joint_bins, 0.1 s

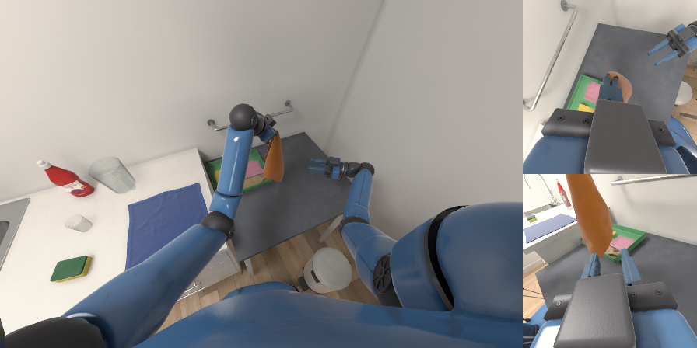R joints 38 29 60 79 -100 -92, 598 -347 997, 46 87 -18, 88 -47 0, 40. L joints -30 42 98 10 -95 -35, 629 -150 1195, 51 -50 -70, -85 -43 -31, 2. Torso joints 711. Base. Head -10 52. Camera 104 -13 1630, 60 -11 -79, -17 -98 0

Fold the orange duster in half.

128 128 128 128 128 128 109 126 127 130 123 127 116 9 128 128 128 128 128 128
